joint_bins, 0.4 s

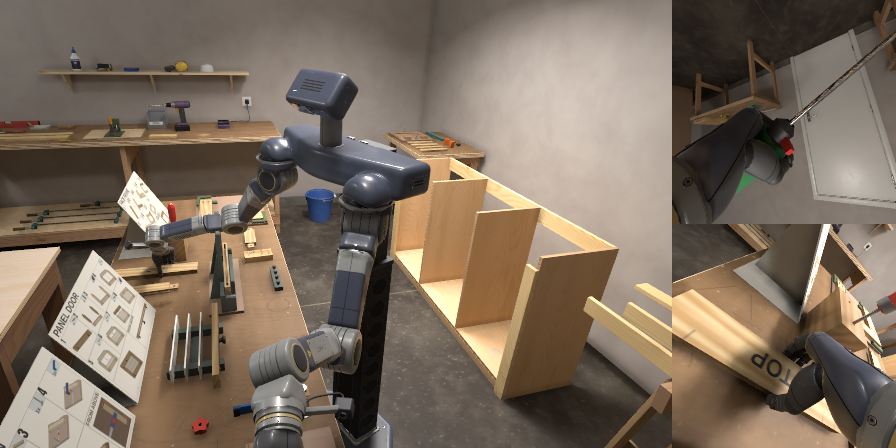R joints 67 48 -55 36 0 -67 88, 366 -691 15, 0 -1 -100, -36 -93 1, 58, tips 16 9 124, 21 82 125, 4 83 125, -13 83 122, -28 78 109. L joints 38 54 -5 66 -30 -50 -125, 572 699 457, 25 90 36, -50 -20 84, 0, tips 16 -36 120, 21 -50 123, 5 -43 120, -11 -45 119, -28 -57 109. Torso joints 664. Base. Camera 697 890 924, -56 -72 -42, -80 60 3

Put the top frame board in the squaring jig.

133 127 125 142 129 117 126 115 128 130 127 128 127 127 128 127 128 128 127 128 128 128 128 128 128 128 128 128 128 128 0 128 128 128 128 128 128 128 128 128 128 128 128 128 127 128 128 128 128 128
